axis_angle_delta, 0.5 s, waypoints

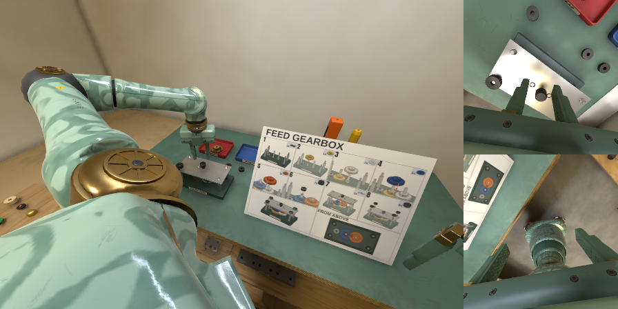R 411 -26 249, 0 0 -100, 0 -100 0, 110. L 261 564 122, 0 1 -100, 89 -45 -1, 38. Base. Head 62 39. Camera 132 76 524, 37 69 -63, 88 -47 0

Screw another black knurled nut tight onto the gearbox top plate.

right position: 0.0 0.0 0.0
left position: 10.6 -2.4 -3.3; rotation: 0.00 -0.01 1.00 42.8
base: 0.0 0.0 0.0
